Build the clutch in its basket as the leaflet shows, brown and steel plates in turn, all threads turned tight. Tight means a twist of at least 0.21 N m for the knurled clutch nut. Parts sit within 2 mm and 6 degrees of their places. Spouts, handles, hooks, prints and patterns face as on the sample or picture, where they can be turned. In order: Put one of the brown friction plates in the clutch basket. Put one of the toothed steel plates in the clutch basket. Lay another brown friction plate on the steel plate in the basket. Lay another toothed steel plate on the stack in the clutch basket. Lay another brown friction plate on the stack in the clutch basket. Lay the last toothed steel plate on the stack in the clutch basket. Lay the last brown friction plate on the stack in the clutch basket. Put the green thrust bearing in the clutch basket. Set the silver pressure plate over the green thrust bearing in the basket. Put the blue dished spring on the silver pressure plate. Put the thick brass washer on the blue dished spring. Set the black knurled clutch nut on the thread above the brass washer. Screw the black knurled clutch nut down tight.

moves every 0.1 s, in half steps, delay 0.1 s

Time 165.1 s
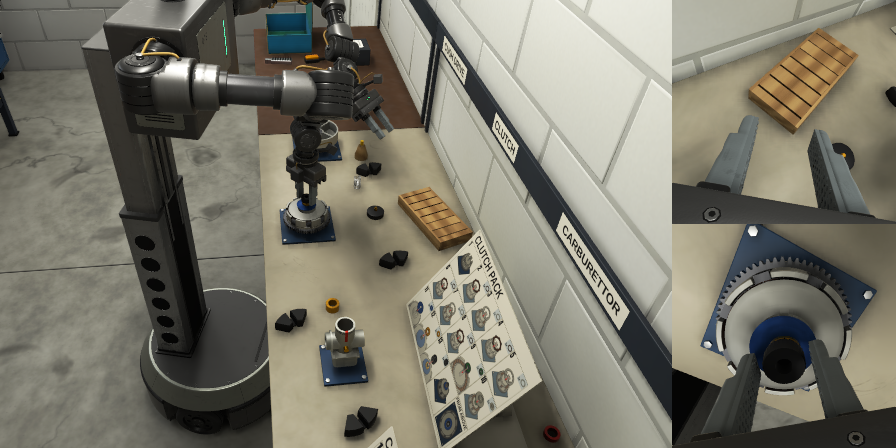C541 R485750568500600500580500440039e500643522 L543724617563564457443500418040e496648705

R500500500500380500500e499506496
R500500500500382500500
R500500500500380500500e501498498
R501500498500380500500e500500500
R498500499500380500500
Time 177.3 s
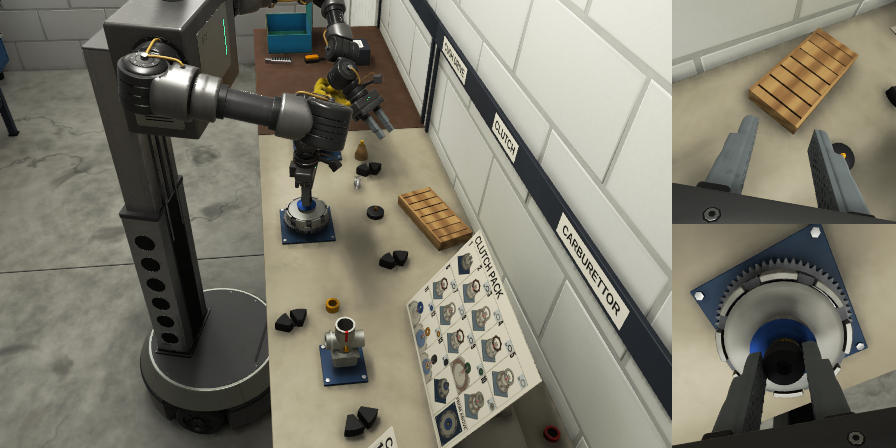C541 R485751568500600500480500402029e499656515 L543724617563564457443500418040e496648705

R498500499500620500500e501496504
R498500499500620500500e501494504
R498500499500620500500
R498500499500620500500e499500502
R498500499500620500500e501496504
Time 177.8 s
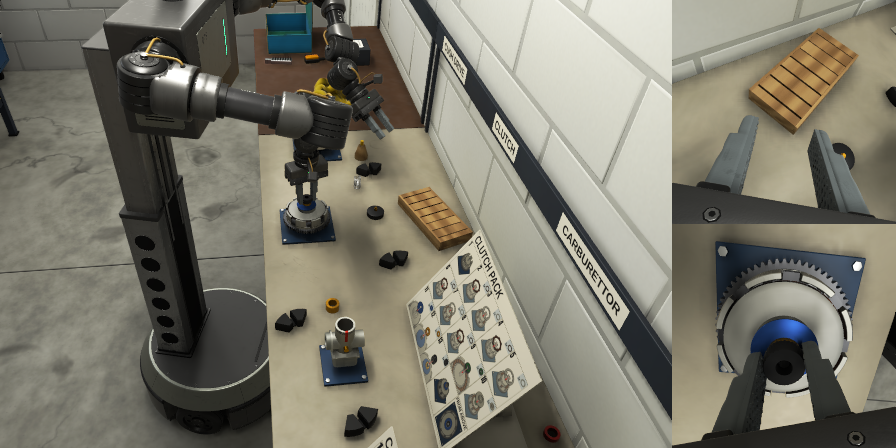C541 R485751568500600500407500464029e499656515 L544724617563564457443500418040e496648705

R498500499500620500500
R498500499500620500500e499502502
R498500499500620500500e501496504
R498502499500618500500
R498502499500602500500
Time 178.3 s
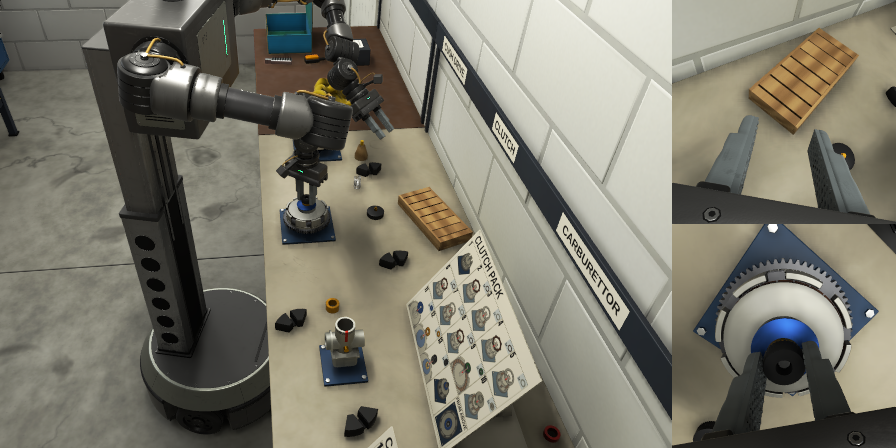C541 R485751568500600500420500559029e499656515 L544724617563564457443500418040e496648705

R500500500500582500500
R500500500500548500500
R500500500500520500500
hold
hold
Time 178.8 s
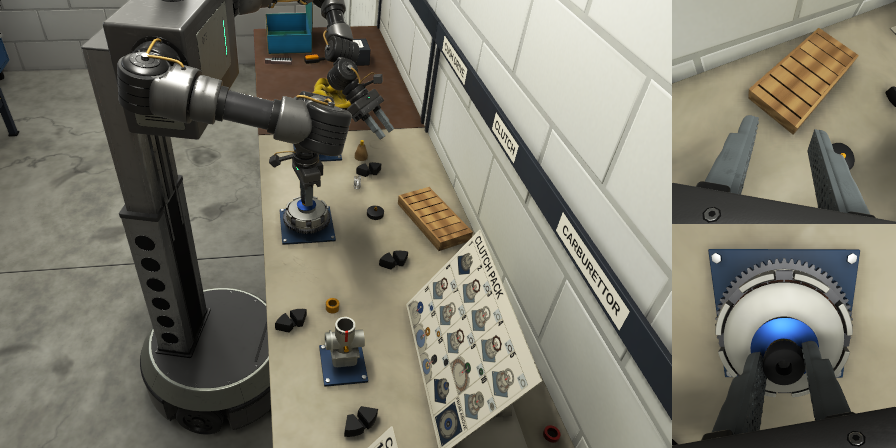C541 R485751568500600500465500594029e498659514 L543724617563564457443500418040e496648705

R500500500500500500510
R500500500500500500509
hold
hold
R498500499500496500500
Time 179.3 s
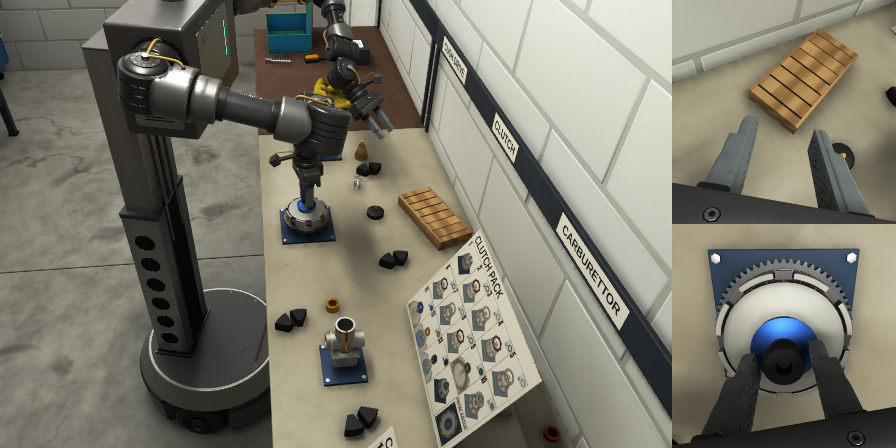C541 R485751568500600500465500594038e498659514 L543724617563564457443500418040e496648705

R498500499500474500500e503488505
R500500500500444500500
R500500500500414500500
R500500500500392500500
R498500499500382500500e505476512
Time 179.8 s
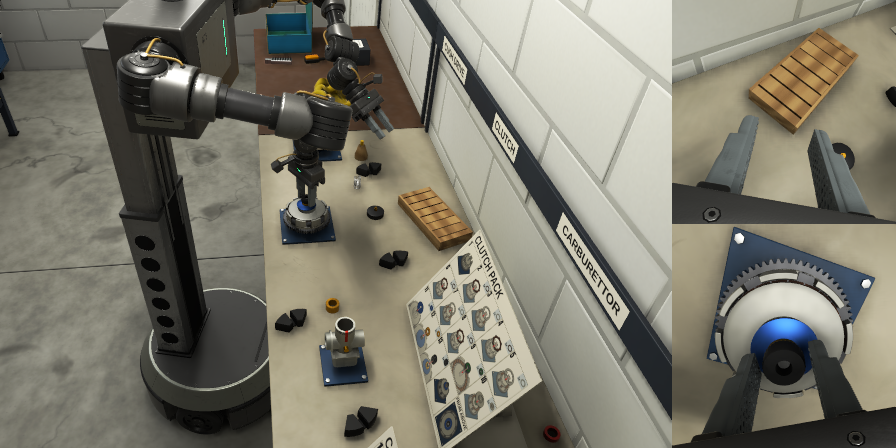C541 R485751568500600500430500572038e499656515 L543724617563564457443500418040e496648705

R500498500500380500500
R500500500500380500500
R500500500500380500500e504472516
R500500500500378500500
R501500498500378500500
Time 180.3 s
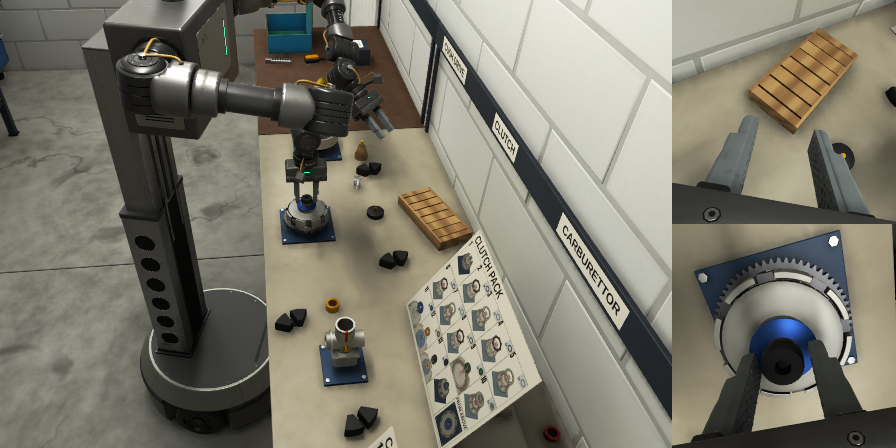C541 R485751568500600500402500479038e500651518 L543724617563564457443500418040e496648705

R501500498500378500500
R500498500500380500500e502470521
R500498500500378500500e501484513
R498500499500378500500e499498502
R498500499500380500500
